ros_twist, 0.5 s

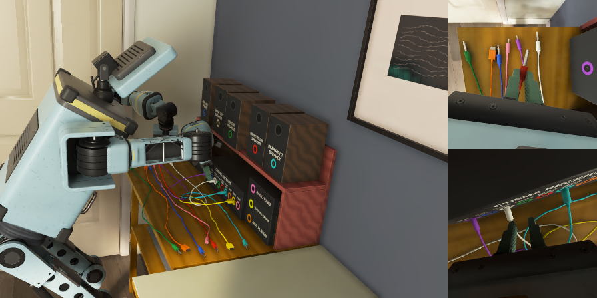R 575 75 847, 36 -3 -93, -9 -100 0, 22. L 460 353 885, 10 36 -93, 96 -26 0, 11. Base. Camera -69 -1401 1537, 41 85 -33, 91 -40 9

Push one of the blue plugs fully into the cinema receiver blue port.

right_twist: {linear: {x: -0.086, y: -0.188, z: 0.012}, angular: {x: 0.01, y: -0.01, z: -0.69}}
right_gripper: {position: 0.022}
left_twist: {linear: {x: 0.033, y: -0.153, z: 0.082}, angular: {x: 0.00, y: -0.01, z: -0.64}}
left_gripper: {position: 0.000}
cmd_vel: {linear: {x: 0.000, y: 0.000}, angular: {z: 0.000}}
